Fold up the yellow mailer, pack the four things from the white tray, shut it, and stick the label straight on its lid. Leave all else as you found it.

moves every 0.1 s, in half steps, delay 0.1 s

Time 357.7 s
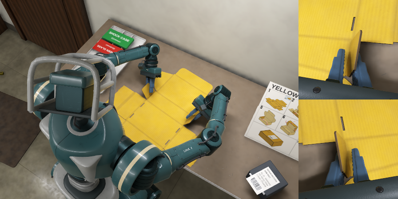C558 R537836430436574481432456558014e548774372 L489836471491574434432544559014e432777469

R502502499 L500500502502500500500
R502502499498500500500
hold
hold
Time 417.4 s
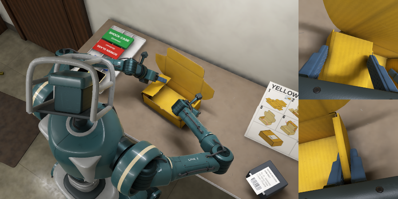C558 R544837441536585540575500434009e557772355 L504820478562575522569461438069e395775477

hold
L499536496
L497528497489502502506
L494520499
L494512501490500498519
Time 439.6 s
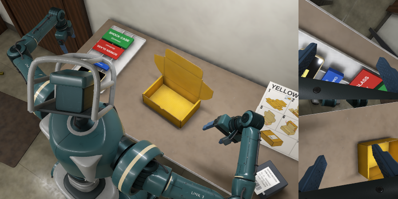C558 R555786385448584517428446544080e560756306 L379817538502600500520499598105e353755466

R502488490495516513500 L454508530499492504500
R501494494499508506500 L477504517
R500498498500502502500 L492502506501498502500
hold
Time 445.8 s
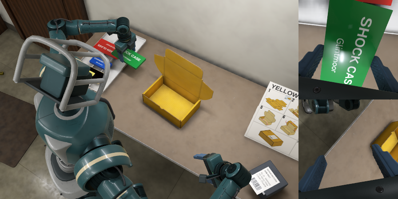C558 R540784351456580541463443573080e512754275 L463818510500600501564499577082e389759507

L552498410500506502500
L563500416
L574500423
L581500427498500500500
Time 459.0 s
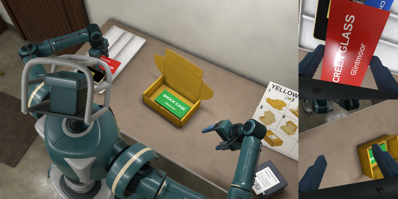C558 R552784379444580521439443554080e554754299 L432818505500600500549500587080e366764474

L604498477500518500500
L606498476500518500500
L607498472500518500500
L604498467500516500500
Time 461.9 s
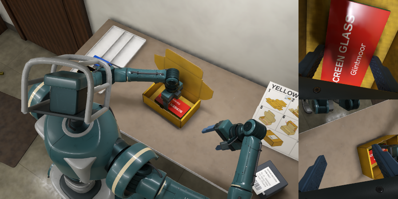C558 R552784379444580522439443554080e554754299 L518838455501600501566499575080e442781458

hold
L500500500
L500486500
L500462500
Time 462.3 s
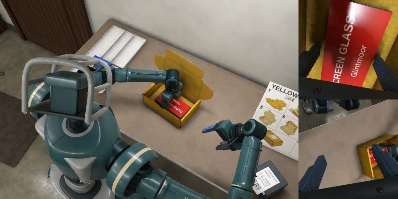C558 R552784379444580521439443554080e554754299 L518839455500600501566500575093e442781458

L498436501
L494418507
L481420518
L462440532
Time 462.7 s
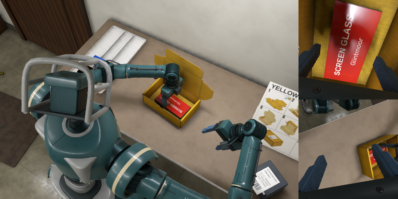C558 R552784379444580522439443554080e554754299 L517827455500600501566499575093e442777461

L442464548
L426482563
L418494569e418498544
L415500573e415496540
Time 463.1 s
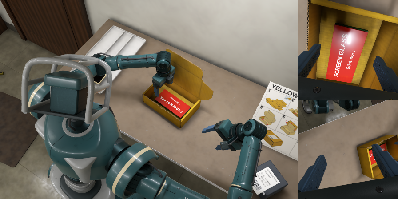C558 R552784379444580522439443554080e554754299 L504818467500600501566500575093e427775471

L416498571500500500500e414494533
L416498571
L412498568
L410498559500498500500
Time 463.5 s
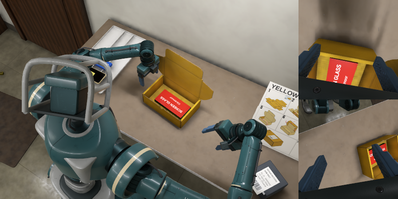C558 R552784379444580522439443554080e554754299 L488817480500600500566499575093e413774476

L404500549500496500500
L398500540500496500500
L396502533500494502504
L395502529500494502500
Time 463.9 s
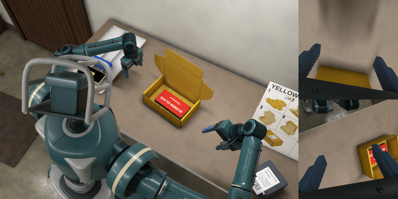C558 R552784379444580522439443554080e554754299 L465817492501600500564499576093e388772478

L393502526500494500500
L393500526500494500500
L393500526500494500504
L393502526500494500500
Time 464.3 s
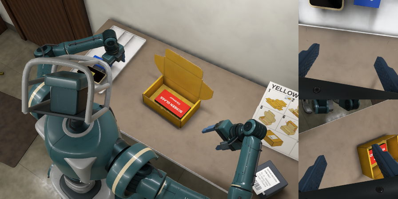C558 R552784379444580522439443554080e554754299 L442817497501600500561500579100e367765474

L393502526500494502500
L393500526501492502500
L395502527502494500504
L399502526500494500500
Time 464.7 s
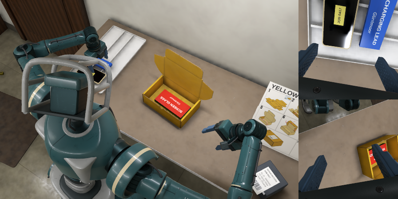C558 R552784379444580522439443554080e554754299 L422818502500600500557500582101e355757469

L414500523500494500500
L435500515
L459500509500498500500
L483500504
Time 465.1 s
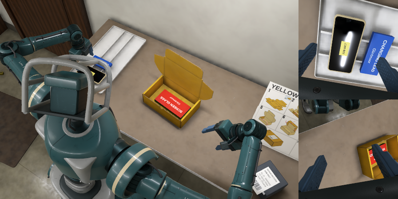C558 R552784379444580522439443554080e554754299 L404818506500600500554499584105e345746462

hold
hold
hold
L510520494500500502492
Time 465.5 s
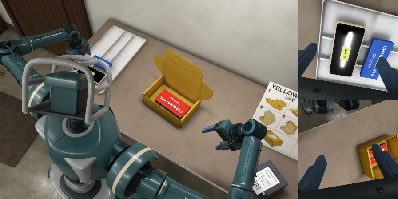C558 R552784379444580521439443554080e554754299 L402818507500600500554500584105e344745461

L519542488500498502477
L528560484
L531564483500498500500
L526558486
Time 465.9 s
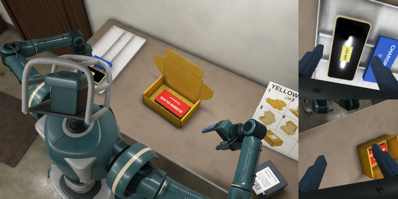C558 R552784379444580521439443554080e554754299 L406827504500600500553500585082e346749463

L516544492
L507530496
L502522499
L500516500
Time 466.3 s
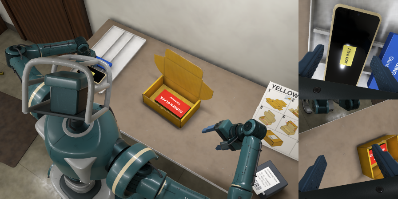C558 R552784379444580521439443554080e554754299 L409837503500600500553500585082e349756465

L500512500
hold
L500502500
hold
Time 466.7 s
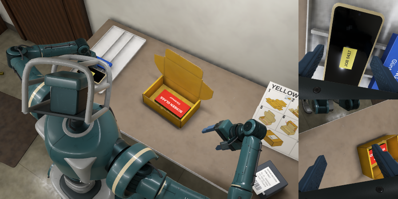C558 R552784379444580521439443554080e554754299 L409838503500600500553500585082e350756465

hold
L500500500500500500460
L500500500500500500460
L500500500500500500460
L500500500500500500490
L500500500500500500490
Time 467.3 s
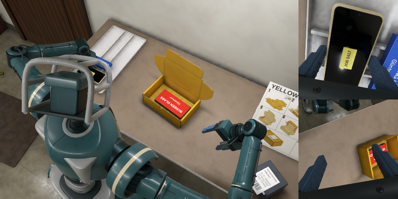C558 R552784379444580521439443554080e554754299 L409838503500600500553500585074e350756465

L500500500500500500490
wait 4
L500488500
L500472500
L506452499
L517440498
L538434497500502500500
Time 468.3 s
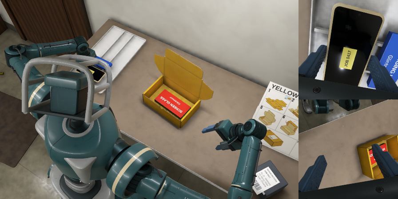C558 R552784379444580521439443554080e554754299 L409833502500600500553500585074e349754465

L557438493500504500500e526512519
L578454492500506500500e548528530
L593470491500508500500
L603484489498510500500
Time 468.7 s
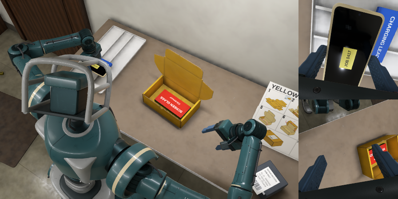C558 R552784379444580521439443554080e554754299 L421821502500600500555500584074e354757468

L608490488498510500500
L610494487500510500500
L610494487500508500500
L610494487500508500500
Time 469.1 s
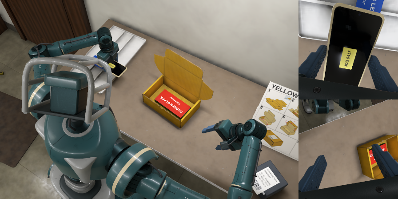C558 R552784379444580521439443554080e554754299 L443818499499600500561501579074e372767475

L606496484500508498500
L603496473500508498500
L595496461
L590498447500502500500
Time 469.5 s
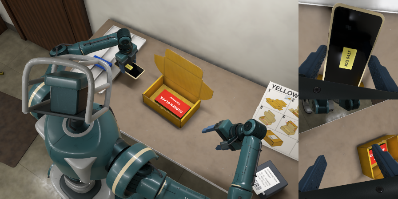C558 R552784379444580521439443554080e554754299 L469817494499600500566501575074e398772478

L587498436
L584500429
L584498429
L585500427
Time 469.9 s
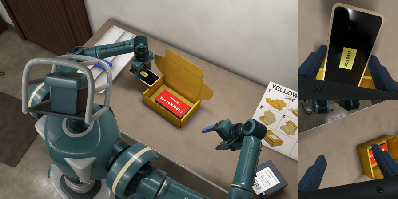C558 R552784379444580521439443554080e554754299 L487817481499600500566501575074e416775475

L585500427
L583500427e581494470
L582500431
L574506437
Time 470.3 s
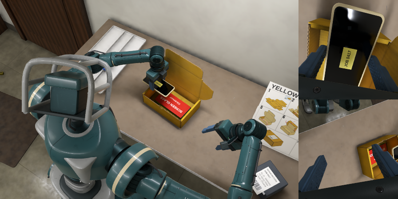C558 R552784379444580521439443554080e554754299 L505817466499600500566500575074e433774469

L564516445
L544534461
L526548477
L511560490
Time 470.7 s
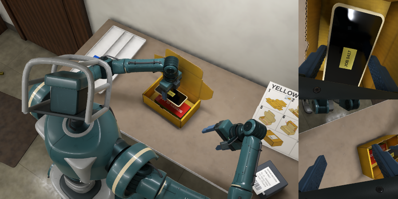C558 R552784379444580521439443554080e554754299 L516821456499600501566500575074e442775462

L505562497
L500554498
L500538500
L500524500
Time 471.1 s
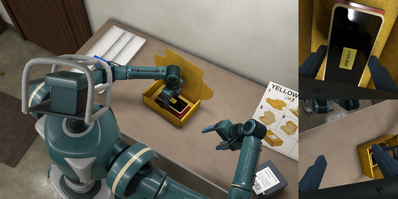C558 R552784379444580521439443554080e554754299 L518833455500600500566500575074e443779459

L500512500
hold
hold
L498504500498500501513
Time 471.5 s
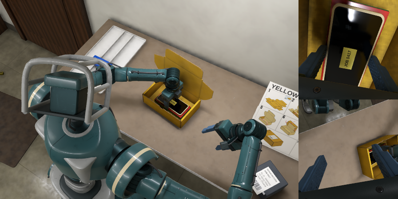C558 R552784379444580522439443554080e554754299 L518836455500600501566499575074e443780458

hold
hold
hold
L500496500
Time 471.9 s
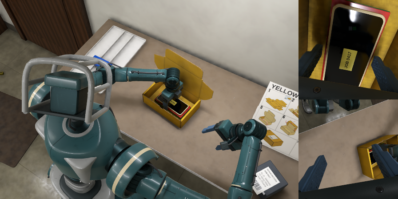C558 R552784379444580521439443554080e554754299 L518837455499600500566500575087e443781458

L500476500
L500452502
L495432505
L487424511
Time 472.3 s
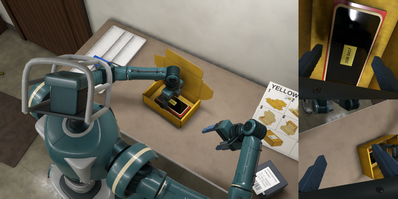C558 R552784379444580521439443554080e554754299 L518830455499600500566500575087e443778460

L469436526
L452456540500502500500
L435478557e436492545
L425490565500500500500
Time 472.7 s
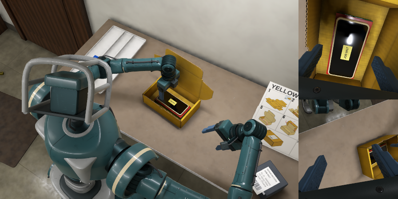C558 R552784379444580522439443554080e554754299 L512819460500600500566500575087e437775465

L418496569
L418498567
L418498567
L418498567
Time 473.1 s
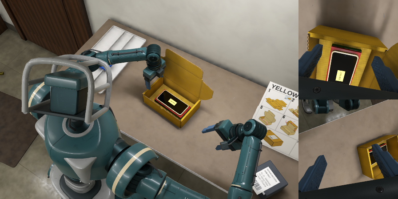C558 R552784379444580522439443554080e554754299 L495817474500600500566500575087e421775474

L417498567
L415500564500498500500
L414500562500496500500
L411500557500494500506
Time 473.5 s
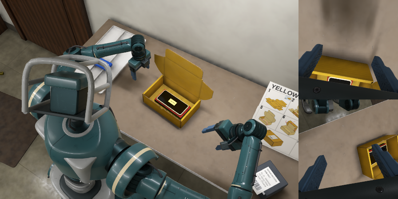C558 R552784379444580522439443554080e554754299 L477817488500600500566500575087e404773478

L409500555500494500500
L408502552502494500500
L408502552502492500500
L408502552500492500506
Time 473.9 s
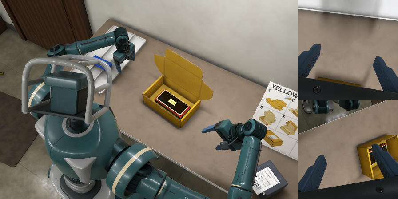C558 R552784379444580522439443554080e554754299 L458817500500600500563500578093e386771478

L407502554500494500500e434472491
L408502552500494502500e439470490
L408500552500492502500
L410500553500492500506
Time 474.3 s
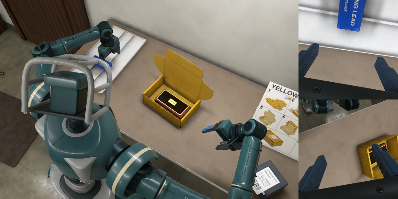C558 R552784379444580522439443554080e554754299 L438818511500600500559500581099e372765476

L412500551500494500500
L419502547500494500500
L436502536
L455502524502496500500
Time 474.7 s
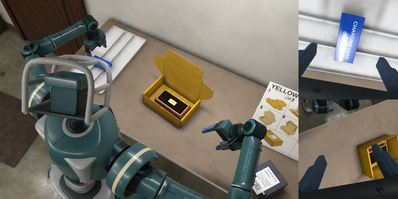C558 R552784379444580522439443554080e554754299 L420818522500600499554501584105e363761473

L476500513
hold
hold
hold
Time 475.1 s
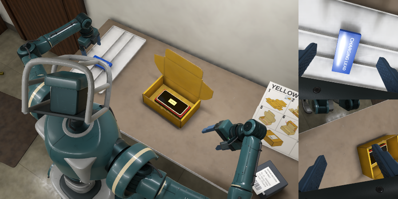C558 R552784379444580521439443554080e554754299 L414818525499600500553500585105e360760472

L507510496500500500492
L514522493500500500479
L517532490
L519534488500502500479
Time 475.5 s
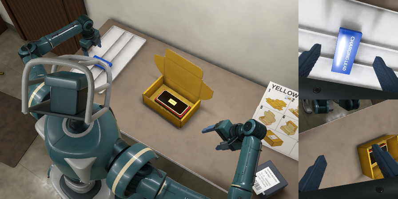C558 R552784379444580521439443554080e554754299 L415821524500600500553500585087e361761472

L522536487
L522536487500500500485
L519536488
L516532492
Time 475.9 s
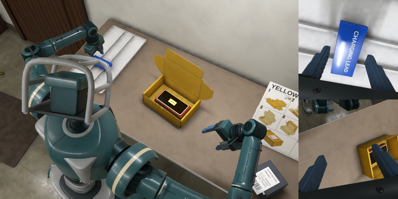C558 R552784379444580521439443554080e554754299 L420830521499600500553500585060e364765472

L510528494
L503526497
L500522500
L500520500
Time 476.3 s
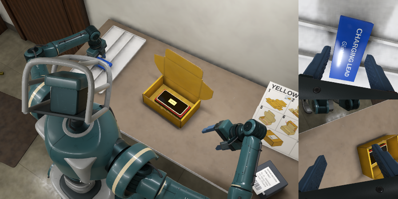C558 R552784379444580521439443554080e554754299 L421835520499600500553500585060e365767472

L502518500
L500514500
L500508500
hold
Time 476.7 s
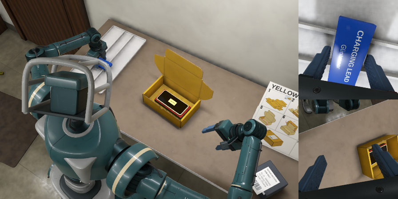C558 R552784379444580521439443554080e554754299 L422838520500600500553500585060e366768472

L500500500
hold
L500500500500500500460
L500500500500500500460
L500500500500500500460
L500500500500500500460
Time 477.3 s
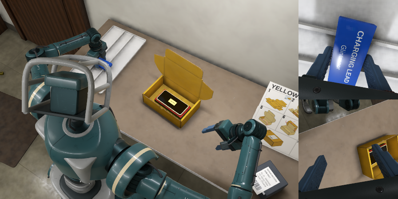C558 R552784379444580521439443554080e554754299 L422838520500600500553500585052e366768472

L500500500500500500490
L500500500500500500490
L500500500500500500490
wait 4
L500486500
L500470500
L507452497500502500500
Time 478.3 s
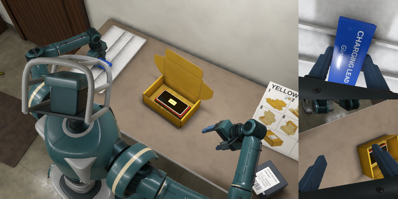C558 R552784379444580521439443554080e554755299 L422837520499600500554500584050e365768472

L516442492
L533436483500502500500
L552440473500504500500
L572454464498508500500e535498516
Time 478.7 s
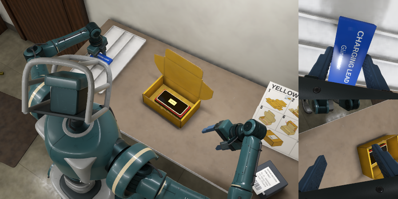C558 R552784379444580521439443554080e554754299 L426824518500600501555500584050e366765474

L586470457498508500500
L595484453500510500500
L598492451500510500500
L600494450498510500500
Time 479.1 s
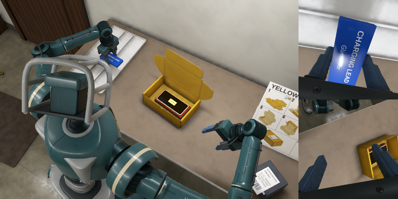C558 R552784379444580521439443554080e554754299 L442819510500600500559500581050e375766477

L598494449498510500500
L597496447500508500500
L595496444500506498500
L590498439500504500500
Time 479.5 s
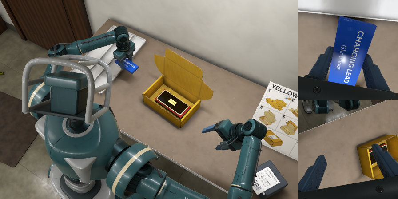C558 R552784379444580521439443554080e554754299 L466817497499600500565500576050e396772479

L587498434500504500500
L584500429
L585500427
L585500427
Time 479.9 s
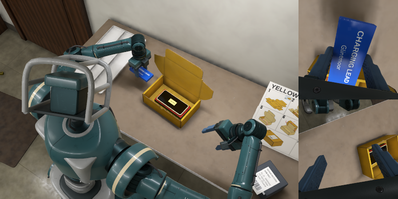C558 R552784379444580521439443554080e554754299 L482817485500600500567500574050e408774477

L585500427
L585500427
L585500427
L580504432
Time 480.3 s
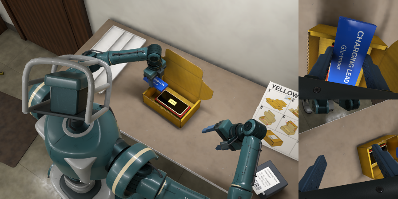C558 R552784379444580521439443554080e554754299 L502817468500600500567500574050e431775469

L572512439
L556526454
L538540468
L519554482e515514481
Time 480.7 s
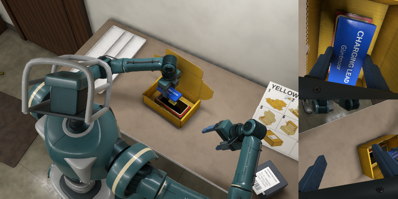C558 R552784379444580521439443554080e554754299 L515820457500600500567500574050e441775463

L508558494e503514488
L502552499
L500540500
L500526500
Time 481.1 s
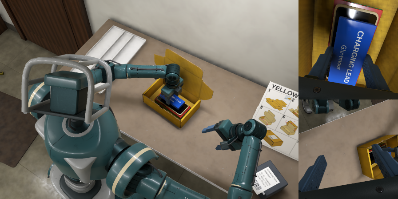C558 R552784379444580521439443554080e554754299 L518831455500600500567500574050e443778460

L500514500
L500506500
hold
hold
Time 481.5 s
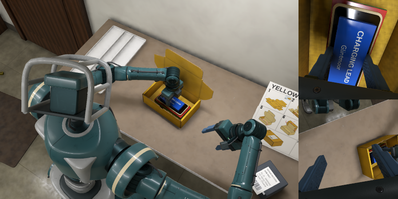C558 R552784379444580522439443554080e554754299 L518834455500600501567499574050e443779459

L500502500498498501513
hold
L500500500498500500500
hold
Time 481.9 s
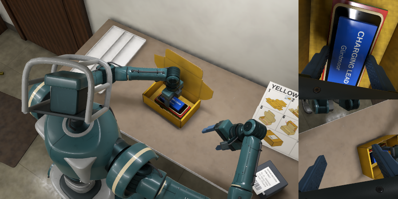C558 R552784379444580521439443554080e554754299 L518835455500600500566500575063e443779459

R497500512 L500488500
R494500536 L500464500
R493498558500502502500 L497442505
R495494575496506507500 L489432510
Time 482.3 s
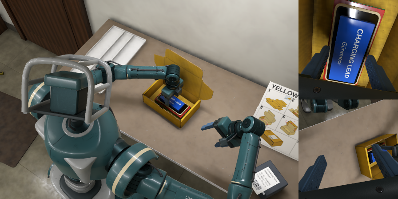C558 R551784385444580522439442555080e556757305 L518828455500600500567500575063e443777460

R502490579491516514500 L479438518
R509482574484528523500 L465456529
R519474566478540532500 L452476540
R527468562474546539500 L443490548
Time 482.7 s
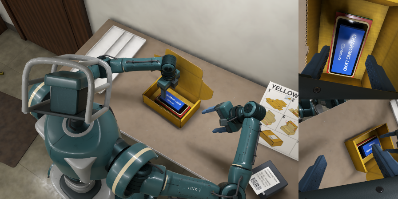C558 R552781399437574523456441568080e559760318 L512819460500600500566500575063e439775464

R531468559472548541500 L439496551500500500500
R534468557472550543500 L439498551
R534466557472550543500 L437498551
R534466557472550541500 L438498553
